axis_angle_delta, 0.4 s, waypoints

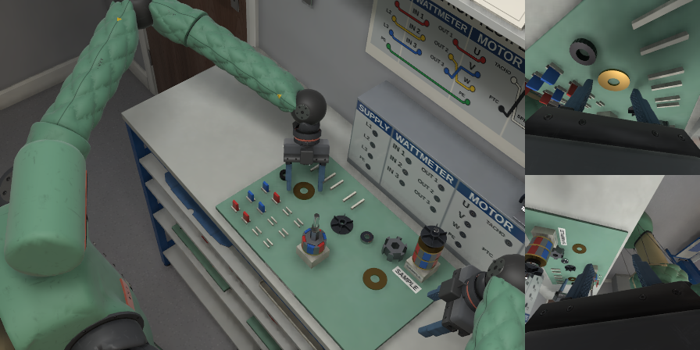R 618 -424 211, -27 37 -89, -81 -59 0, 68. L 672 55 37, -26 -37 -89, 83 -56 0, 68. Camera 94 -678 1246, 33 53 -78, 85 -53 0

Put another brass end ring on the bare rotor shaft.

right position: 0.0 0.0 0.0; rotation: -0.98 0.20 -0.06 0.1
left position: -0.1 -0.1 -1.0; rotation: -0.21 -0.94 -0.25 0.3
